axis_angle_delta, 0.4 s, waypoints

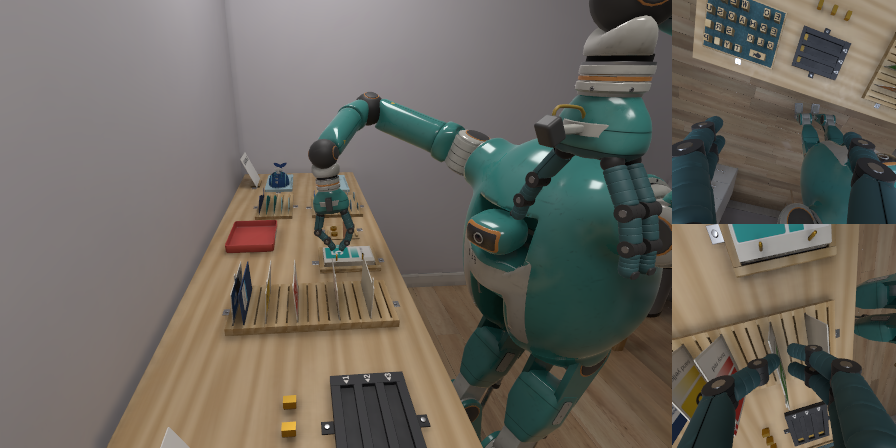R 412 -248 149, -10 16 -98, -90 40 15, 8, tips 0 -13 145, 12 12 146, -12 11 146. L 328 292 407, 0 0 -100, 0 -100 0, 126, tips 0 75 145, 12 -74 147, -12 -74 147. Base. Camera 707 560 580, -31 -86 -40, -94 34 0

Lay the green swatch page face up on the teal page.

right position: 2.2 5.2 -0.7; rotation: -0.64 -0.37 0.67 13.5; gripper: 0.8; thumb: 0.0 0.0 0.0; index: 0.0 0.0 0.0; middle: 0.0 0.0 -0.1
left position: 0.0 0.0 0.0; rotation: -0.97 0.22 0.07 0.1
base: 0.0 0.0 0.0
